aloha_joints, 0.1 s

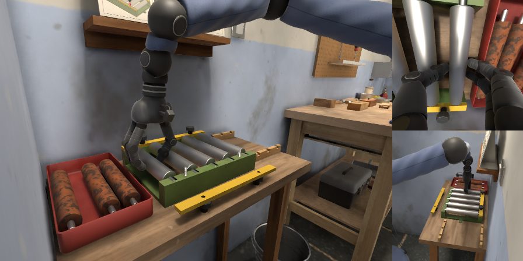R joints 115 11 -113 96 -65 18 105, 776 98 61, 7 7 -100, 33 94 9, 38, tips 0 -30 176, 15 30 178, -15 30 178. Torso joints 515. Base. Camera 391 475 298, 51 -82 -27, -84 -53 2
[2.003, 0.190, -1.981, 1.673, -1.130, 0.320, 1.836, 0.25, 0.000, -0.030, 0.176, 0.015, 0.030, 0.178, -0.015, 0.030, 0.178, 0.515, 0.000, 0.000, 0.000]

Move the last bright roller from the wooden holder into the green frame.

[2.001, 0.196, -1.979, 1.678, -1.126, 0.316, 1.838, 0.26, 0.000, -0.031, 0.176, 0.015, 0.029, 0.178, -0.015, 0.029, 0.178, 0.515, 0.000, 0.000, -0.001]
